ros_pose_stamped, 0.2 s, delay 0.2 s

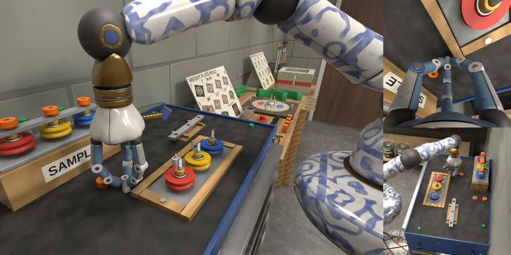R 517 328 33, 0 0 -100, -50 86 0, 13, tips 0 -14 147, 12 7 147, -13 8 147. Base. Camera 234 569 295, 45 -79 -41, -87 -50 1
pose: {position: {x: 0.5170, y: 0.3283, z: 0.0329}, orientation: {x: -0.261, y: 0.965, z: 0.000, w: 0.000}}
gripper: {position: 0.0128}
thumb: {thumb_x: 0.0000, thumb_y: -0.0136, thumb_z: 0.1470}
index: {index_x: 0.0122, index_y: 0.0072, index_z: 0.1471}
middle: {middle_x: -0.0132, middle_y: 0.0077, middle_z: 0.1468}
base: {forward: 0.0000, left: 0.0000, turn_left: 0.000}

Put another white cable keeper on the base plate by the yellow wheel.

pose: {position: {x: 0.5163, y: 0.3268, z: 0.0351}, orientation: {x: -0.261, y: 0.965, z: 0.000, w: 0.000}}
gripper: {position: 0.0000}
thumb: {thumb_x: 0.0000, thumb_y: -0.0094, thumb_z: 0.1449}
index: {index_x: 0.0057, index_y: 0.0030, index_z: 0.1437}
middle: {middle_x: -0.0069, middle_y: 0.0044, middle_z: 0.1434}
base: {forward: 0.0000, left: 0.0002, turn_left: 0.000}
